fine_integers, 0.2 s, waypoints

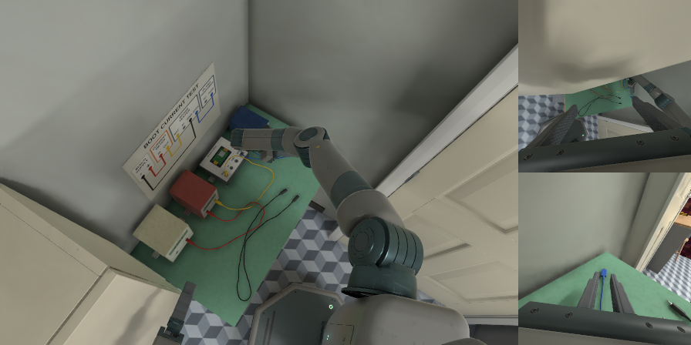R 252 -714 52, -82 -26 -50, -30 95 0, 26. L 452 -47 480, 7 -65 -76, -21 -75 62, 128. Base. Camera 301 -71 1311, 6 -38 -92, -98 -22 3
25249,-71420,5169,3221,-20779,1839,2578,45239,-4658,47963,24323,-2353,1762,12800,0,0,0

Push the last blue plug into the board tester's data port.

22865,-72335,3854,3217,-20783,1836,2578,45210,-4684,47960,24315,-2354,1767,12800,7,0,3
